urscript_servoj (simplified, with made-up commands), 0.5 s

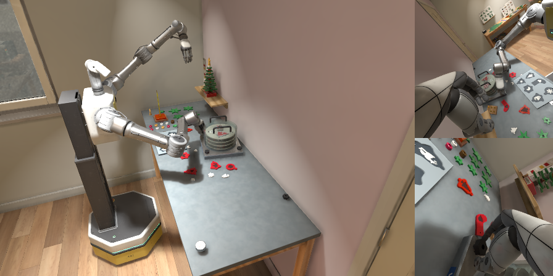R joints 58 40 -68 105 42 -53 6, 685 -34 860, 35 -13 -93, 35 94 0, 22, tips 14 24 134, 17 77 135, 6 47 80, -11 43 72. L joints 105 57 -56 48 125 -108 -54, 687 306 1320, 1 0 -100, -4 100 0, 38, tips 14 -24 134, 25 -78 136, 7 -78 136, -11 -78 131. Torso joints 693. Base. Camera 183 -1620 1845, 27 81 -52, 94 -34 -3
right: servoj([1.0166, 0.6956, -1.1860, 1.8273, 0.7413, -0.9213, 0.0987])
right: rq_move(202)
right: set_thumb([0.014, 0.024, 0.134])
right: set_index([0.017, 0.077, 0.135])
right: set_middle([0.006, 0.047, 0.080])
right: set_ring([-0.011, 0.043, 0.072])
left: servoj([1.8264, 0.9920, -0.9766, 0.8353, 2.1770, -1.8813, -0.9460])
left: rq_move(162)
left: set_thumb([0.014, -0.024, 0.134])
left: set_index([0.025, -0.078, 0.136])
left: set_middle([0.007, -0.078, 0.136])
left: set_ring([-0.011, -0.078, 0.131])
set_torso([0.693])
set_base([0.000, 0.000, 0.0000])

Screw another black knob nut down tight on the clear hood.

right: servoj([1.0158, 0.6969, -1.1841, 1.8290, 0.7444, -0.9202, 0.0988])
right: rq_move(225)
right: set_thumb([0.015, 0.031, 0.134])
right: set_index([0.017, 0.069, 0.135])
right: set_middle([0.007, 0.047, 0.080])
left: set_middle([0.007, -0.077, 0.135])
set_base([0.000, 0.000, -0.0001])
